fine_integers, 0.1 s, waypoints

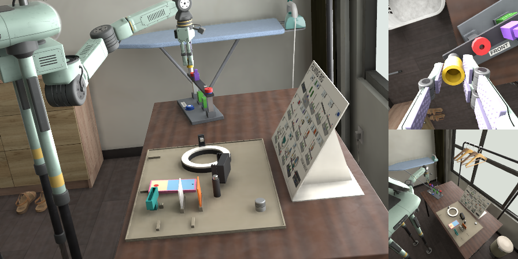R 824 239 953, 1 0 -100, -71 -70 -1, 28. Base. Camera -131 -1684 1497, 41 83 -38, 87 -48 -11
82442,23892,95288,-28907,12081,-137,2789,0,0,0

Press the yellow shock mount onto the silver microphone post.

82459,23881,95587,-29034,12032,-116,1916,0,7,6
